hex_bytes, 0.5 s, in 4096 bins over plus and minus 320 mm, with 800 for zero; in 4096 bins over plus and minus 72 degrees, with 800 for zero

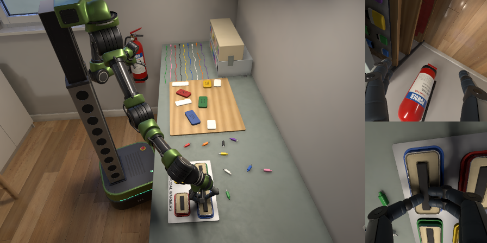R 41 928 537, 9 100 0, -100 9 -4, 6, tips 0 -12 129, 12 11 131, -12 11 131. L -429 947 1724, 18 88 45, -89 33 -30, 126, tips 0 75 145, 12 -74 147, -12 -74 147. Base. Camera 1813, -4 67 75, 100 6 0

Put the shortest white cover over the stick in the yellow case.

800800800800800800DC58007DC7FB800825801800825801800800800800800800000800800800800800800800800800800800800
